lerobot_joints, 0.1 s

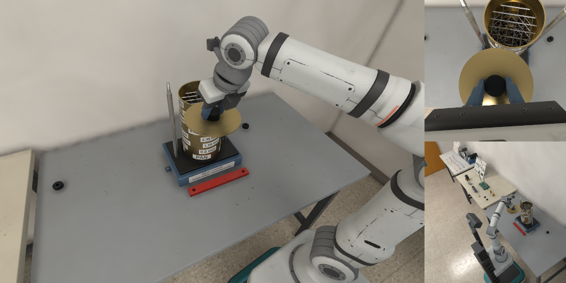R joints -27 -7 89 -10 77 27, 458 162 1135, 40 1 -92, 1 -100 -1, 39. Torso joints 278. Base. Camera 68 422 1489, 59 -40 -70, -53 -85 3
{"j1.pos": -27.3, "j2.pos": -7.1, "j3.pos": 89.0, "j4.pos": -10.2, "j5.pos": 77.1, "j6.pos": 27.3, "grip.pos": 35, "t1.pos": 278.2, "forward.pos": 0.0, "left.pos": 0.0, "turn_left.pos": 0.0}

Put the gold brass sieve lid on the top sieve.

{"j1.pos": -22.3, "j2.pos": -1.2, "j3.pos": 80.2, "j4.pos": -9.9, "j5.pos": 79.4, "j6.pos": 25.1, "grip.pos": 18, "t1.pos": 278.3, "forward.pos": 0.0, "left.pos": 0.0, "turn_left.pos": 0.0}
